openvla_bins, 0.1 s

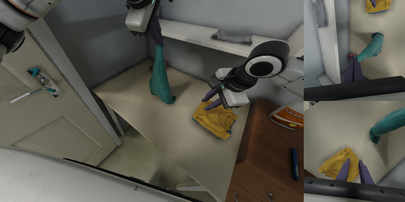R 250 14 462, -1 41 91, -8 -91 41, 31. L 27 -233 387, 31 4 95, -34 94 7, 1. Base. Head 14 49. Camera 1287, 0 -66 -75

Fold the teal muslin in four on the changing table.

128 128 128 128 128 128 62 125 120 123 132 131 128 0 128 128 128 128 128
